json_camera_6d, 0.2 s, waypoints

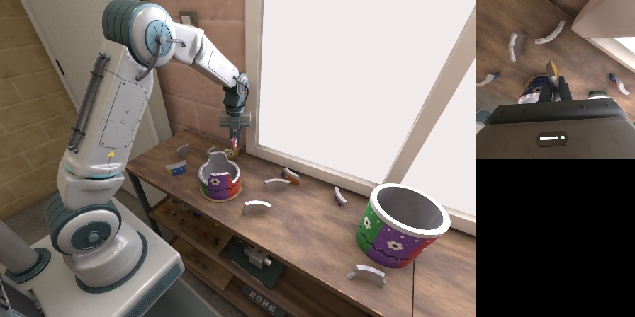R -12 -68 829, -1 79 61, 100 1 1, 13. Camera 579, -2 -80 -60
{"arm": {"position": [-0.012, -0.068, 0.829], "rotation": [-0.002, -0.607, 0.795, 1.000, 0.007, 0.008], "gripper": 0.013}}

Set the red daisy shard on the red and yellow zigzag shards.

{"arm": {"position": [0.023, -0.038, 0.783], "rotation": [0.189, -0.595, 0.781, 0.982, 0.137, -0.133], "gripper": 0.000}}
